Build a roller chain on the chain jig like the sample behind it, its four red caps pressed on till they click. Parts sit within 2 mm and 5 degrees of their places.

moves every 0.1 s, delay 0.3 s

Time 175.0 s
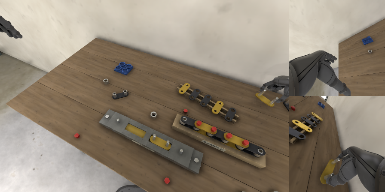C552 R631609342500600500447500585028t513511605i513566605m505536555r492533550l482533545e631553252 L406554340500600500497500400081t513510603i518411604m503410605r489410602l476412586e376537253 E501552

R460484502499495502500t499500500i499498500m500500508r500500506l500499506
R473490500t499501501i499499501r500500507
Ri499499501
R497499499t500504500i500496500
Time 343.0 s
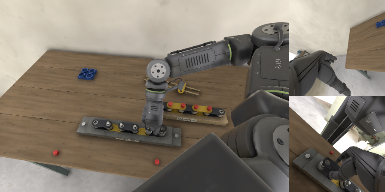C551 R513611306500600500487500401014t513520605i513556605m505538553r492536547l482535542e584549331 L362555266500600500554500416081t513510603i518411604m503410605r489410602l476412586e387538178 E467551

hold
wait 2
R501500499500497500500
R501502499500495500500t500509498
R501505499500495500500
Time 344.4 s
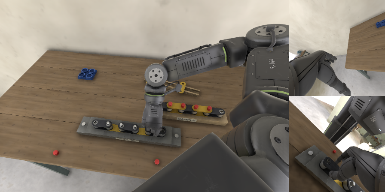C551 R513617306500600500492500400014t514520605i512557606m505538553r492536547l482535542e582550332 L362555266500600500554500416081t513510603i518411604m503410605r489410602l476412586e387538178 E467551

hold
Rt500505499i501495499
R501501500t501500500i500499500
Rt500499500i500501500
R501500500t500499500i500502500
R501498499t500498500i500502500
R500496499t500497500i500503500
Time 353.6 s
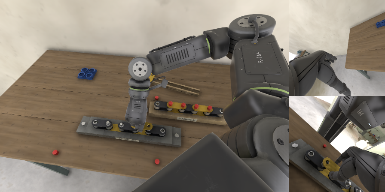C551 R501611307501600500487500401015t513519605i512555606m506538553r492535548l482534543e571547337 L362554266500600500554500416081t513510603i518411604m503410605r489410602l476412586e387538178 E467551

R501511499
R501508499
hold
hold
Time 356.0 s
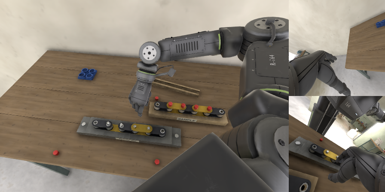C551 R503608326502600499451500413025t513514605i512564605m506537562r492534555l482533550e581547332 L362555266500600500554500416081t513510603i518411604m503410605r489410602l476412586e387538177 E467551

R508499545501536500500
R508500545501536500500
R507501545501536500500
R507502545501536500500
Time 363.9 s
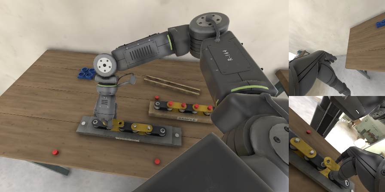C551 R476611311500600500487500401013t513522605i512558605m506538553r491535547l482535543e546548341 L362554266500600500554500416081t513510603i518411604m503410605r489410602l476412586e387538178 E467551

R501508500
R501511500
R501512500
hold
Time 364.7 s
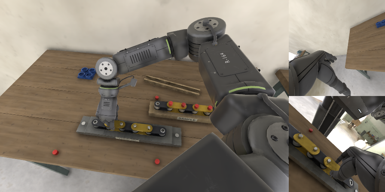C551 R476615311500600498488498401013t513522605i512558605m506538553r491535547l482535543e546551341 L362554266500600500554500416081t513510603i518411604m503410605r489410602l476412586e387537178 E467551

Rt500507498i501492498r500501500
R501501500t500502500i500497500
Rt500499500i500501500r500499500e498497501
Rt500499500i500502500r500499500
R501499500t500498500i500502500
Rt500498500i500502500
R502496499t500494500i500505500m500500501r500500501l500499501
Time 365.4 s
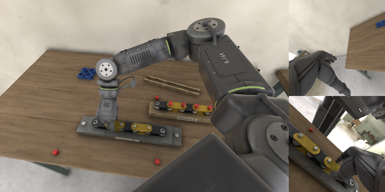C551 R476616311500600498488498401016t513521605i512559606m506538553r491535547l482535543e546550341 L362554266500600500554500416081t513510603i518411604m503410605r489410602l476412586e387538178 E467551

R502491499i500503500m500499505r500498502l500500502
R502484500m500498506r500499505l500499503
R501473500501500500500m500499506r500500503
R501465499m500500505r500500502l501498504
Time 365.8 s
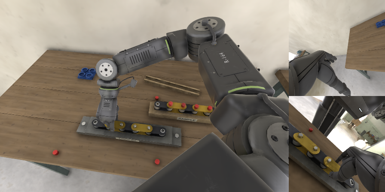C551 R476616311500600498488498401020t512518605i512562606m506538553r491535547l482535543e546550341 L362555266500600500554500416081t513510603i518411604m503410605r489410602l476412586e387538177 E467551

R501465499501499501500r500501503
R501472499501500501500e503486499
R501483499r500500503l500500502e501489499
hold
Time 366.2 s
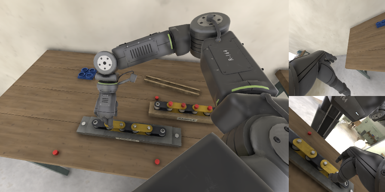C551 R476606311500600499488499401023t512514605i512564606m506536561r491534552l482533548e548545341 L362554266500600500554500416081t513510603i518411604m503410605r489410602l476412586e387538177 E467551

hold
hold
hold
Rm500500501 B497502500
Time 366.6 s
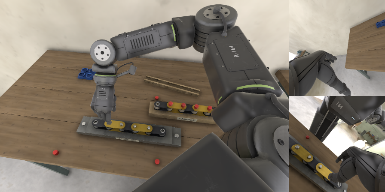C551 R476600311499600500488500401024t512514605i512564606m506536562r492534555l482533550e548543341 L362554266500600500554500416081t513510603i518411604m503410605r489410602l476412586e387538178 E467551

B490508500
R502499499 B480516500
B470524500
B461531500
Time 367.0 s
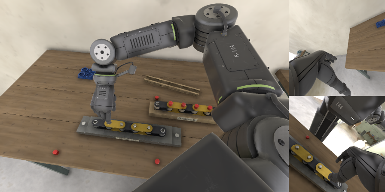C551 R476601310499600499488499401023t512514605i512564606m506536562r492534555l482533550e548542339 L362554266500600499554499416081t513510603i518411604m503410605r489410602l476412586e387538176 E467551

B455536500
B451539500
B451540500
B452539500
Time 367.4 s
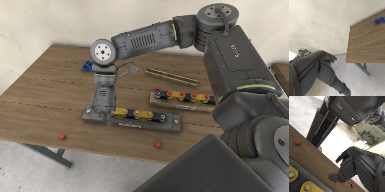C551 R476600311499600500488500401024t512514605i512564606m506536563r492534555l482533550e548542340 L362554266500600500554500416081t513510603i518411604m503410605r489410602l476412586e387538177 E467551

B456536500
B462531500
B470524500
B480516500
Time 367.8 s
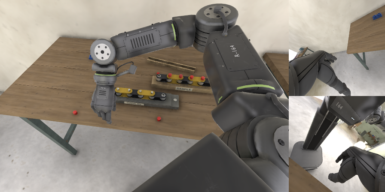C551 R476600312500600500488500401024t512514605i512564606m506536563r492534555l482533550e548543342 L362554266500600500554500416081t513510603i518411604m503410605r489410602l476412586e387538178 E467551

B491507500
hold
hold
hold
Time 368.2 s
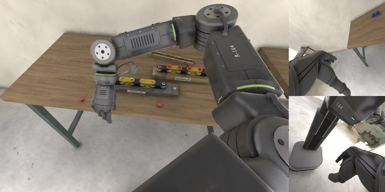C551 R476600312499600500488500401024t512514605i512564606m506536563r492534555l482533550e549543343 L362554267500600500554500416081t513510603i518411604m503410605r489410602l476412586e387537180 E467551

hold
hold
hold
hold
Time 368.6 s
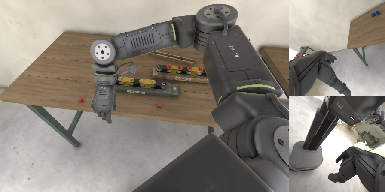C551 R476601311499600500488500401024t512514605i512564606m506536563r492534555l482533550e548543340 L362554266500600500554500416081t513510603i518411604m503410605r489410602l476412586e387537177 E467551

hold
hold
hold
Ri501500500
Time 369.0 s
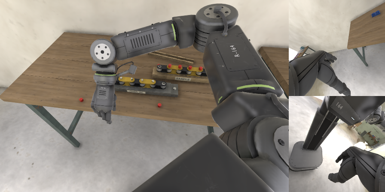C551 R476600311499600500488500401024t512514605i512564606m506536563r492534555l482533550e548543341 L362554266500600500554500416081t513510603i518411604m503410605r489410602l476412586e387538178 E467551

Rt500498500i501503500m500500502
Rt500492501i502510501m499503515
Rt500483500i504519500m498515532
Rt500479499i505519499m499543538
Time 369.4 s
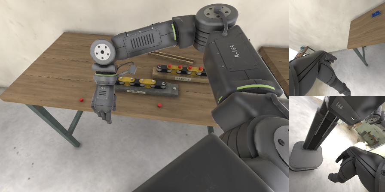C551 R476600311499600500488500401024t512514605i513565606m506536563r492534555l482533550e548543341 L362554266500600500554500416081t513510603i518411604m503410605r489410602l476412586e387538178 E467551

Rt500483498i505513498m501545526
Ri504507498m502533508
Ri502503499m501517500
hold
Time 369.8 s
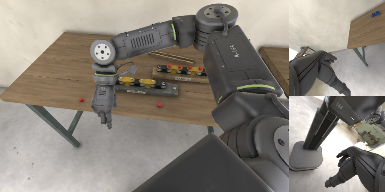C551 R476600311499600500488500401074t512493604i518586605m504572605r492534555l482533550e548543341 L362554266500600500554500416081t513510603i518411604m503410605r489410602l476412586e387538178 E467551

hold
hold
Rm500501500
hold
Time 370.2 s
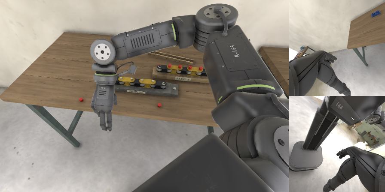C551 R476600311499600500488500401081t512489603i520589604m505590605r492534555l482533550e548543341 L362554266500600500554500416081t513510603i518411604m503410605r489410602l476412586e387538178 E467551

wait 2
R510498503t500507501i500494501m500497500
R521496507500502500500t500513501i500488501m500492500
R538494514500506500500t500515501i500486501m500488500
R553493519500511500500t500513500i500488500m500488500e561499489
R565493524500519500500t500513500i500488500m500488500e579500479
R572494526500527500500t500514500i500489500m500488500
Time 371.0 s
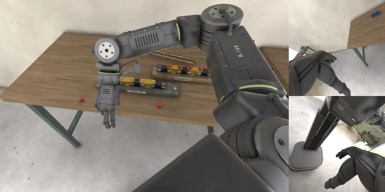C551 R482599313499600500486500401066t512501604i520577605m505582605r492534555l482533550e555543340 L362555266500600500554500416081t513510603i518411604m503410605r489410602l476412586e387538178 E467551

R575496527500532500500t500507500i500489500m500488500
R576498527499535499500t500504500i500495500m500489500
R576499528499535499500t500503500i500496500m500495500
R576500527499535499500m500496500
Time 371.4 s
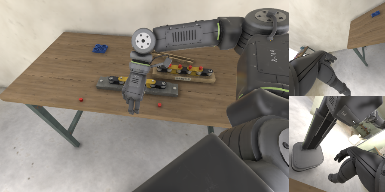C551 R504597322498600500459500409036t512516605i520563606m505566605r492534555l482533550e584544331 L362554266500600500554500416081t513510603i518411604m503410605r489410602l476412586e387537178 E467551

R576500528500535499500t501506499i500495499m500497499l501500499
R576500527500536499500t500501500i500499500m500499500l501500500
R576501528500536499500e533509441
R576500528500536499500e526495447
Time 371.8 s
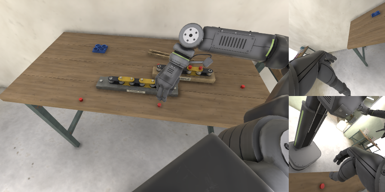C551 R530597332498600500426499433027t513520604i520558605m505559605r492534555l482533550e607552309 L362554266500600500554500416081t513510603i518411604m503410605r489410602l476412586e387537178 E467551

R577500528500535499500i500501500e519483454
R577500528500535498500e514474461 Le501497499
R577499528500535498500e509475468
R576499528500535498500
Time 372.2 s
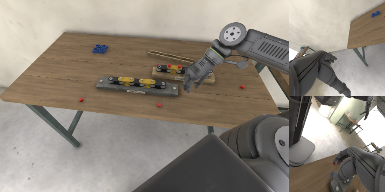C551 R552597341498600500406498465027t513520604i520558605m505559605r492534555l482533550e616554294 L361554267500600500554500416081t513510603i518411604m503410605r489410602l476412586e386537178 E467551

R575499528501535499500
R574500527501535499500
R569503525501533499500
R563506523500530499500
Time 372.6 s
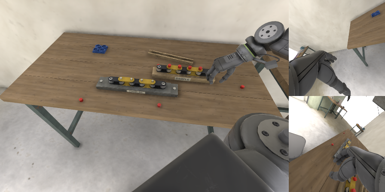C551 R581597352499600500401499511028t512519605i520559605m505559605r492534555l482533550e620546281 L361554267500600500554500416081t513510603i518411604m503410605r489410602l476412586e387537178 E467551

R557511521500527499500
R551515519500525499500
R545520517500523499500e499509507
R539525515501520499500
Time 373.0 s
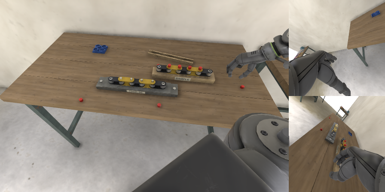C551 R603599360499600500411499546028t512519605i520559605m505559605r492534555l482533550e620546279 L361554267500600500554500416081t513510603i518411604m503410605r489410602l476412586e386537178 E467551

R536532514501518499500
R534537513501515499500
R529536511500510499500
R522530508500506499500
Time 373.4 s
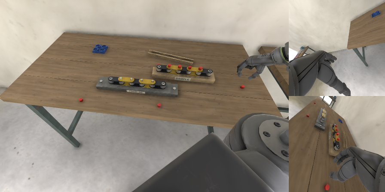C551 R618608365499600500425499566028t512519605i520559605m505559605r492534555l482533550e619549282 L361554267500600500554500416081t513510603i518411604m503410605r489410602l476412586e386537178 E467551

R513521505
R506513502
R502506500
hold
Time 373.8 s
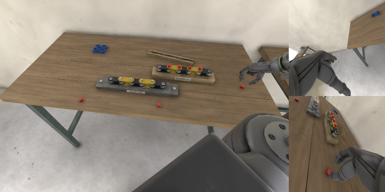C551 R626619369499600499432500573028t512519605i520559605m505559605r492534555l482533550e618553288 L361554267500600500554500416081t513510603i518411604m503410605r489410602l476412586e386537178 E467551

hold
hold
hold
hold
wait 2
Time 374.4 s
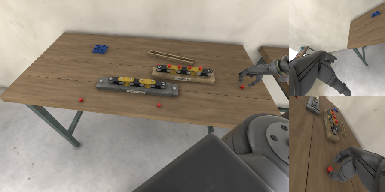C551 R626620369500600500432500573028t512519605i520559605m505559605r492534555l482533550e617554289 L361554267500600500554500416081t513510603i518411604m503410605r489410602l476412586e386537178 E467551

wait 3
R499507498
R499514498
R499517498
R500514499
R500509499
hold
hold
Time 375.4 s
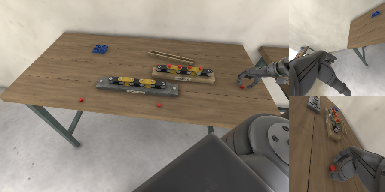C551 R626624369500600500432500573028t512519605i520559605m505559605r492534555l482533550e617555290 L361554267500600500554500416081t513510603i518411604m503410605r489410602l476412586e386537178 E467551

hold
Rt500503500i500497500m500497500
Rt500505500i500495500m500495500
Rt500505500i500495500m500495500
Rt500505500i500495500m500495500
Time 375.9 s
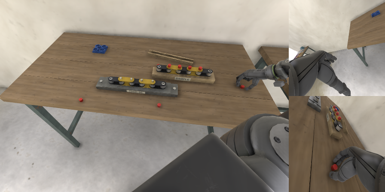C551 R626627369500600500432500573026t512520605i520558605m505559605r492534555l482533550e617556291 L361554267500600500554500416081t513510603i518411604m503410605r489410602l476412586e386537178 E467551

Rt500504500i500495500m500495500
Rt500505500i500495500m500495500
Rt500505500i500494500m500495500
Rt500501500i500499500m500499500
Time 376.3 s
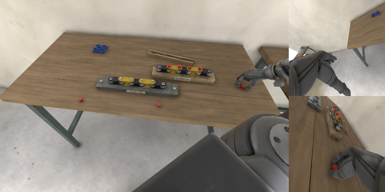C551 R626627369500600500432500573014t513526605i520552606m505552605r492534555l482533550e617556291 L361554267500600500554500416081t513510603i518411604m503410605r489410602l476412586e386537178 E467551

Rt501506498i499497499m500498499l500500499
Rt501509497i499497498m500497498r500500497l500500498
R500498499
R498492499t501509498i499495499m500495498l501500498
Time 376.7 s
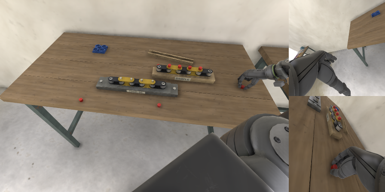C551 R626627369500600500432500573011t512526605i520550606m505550606r492534555l482533550e617556291 L361554267500600500554500416081t513510603i518411604m503410605r489410602l476412586e386537178 E467551

R494485499i499494499r500500498l501500498
R484474499r500500498
R474466498r500500498l500500498
R467463497
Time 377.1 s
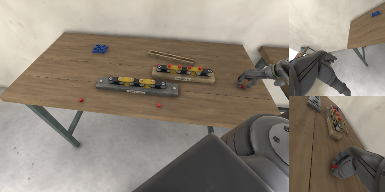C551 R626625369500600500432500573009t513528605i520550606m505550605r492534553l483533548e617555291 L361554267500600500554500416081t513510603i518411604m503410605r489410602l476412586e386537178 E467551

R464464498r500501498l500501498
R461470498
R458476498
R452482498
